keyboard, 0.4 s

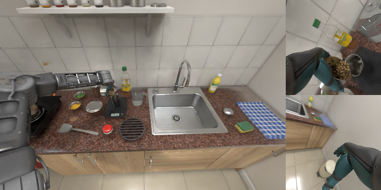R 513 501 -283, 0 100 0, 73 0 68, 96, tips 15 -12 123, 21 106 124, 4 106 125, -13 107 122. L -262 549 658, -40 91 7, -17 0 -99, 80, tips 17 3 125, 21 -91 126, 3 -92 125, -13 -91 121. Base. Head 47 42. Camera 1538, 0 67 74, 100 0 0

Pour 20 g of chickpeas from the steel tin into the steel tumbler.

L> d10 s2 i2 j12 x15
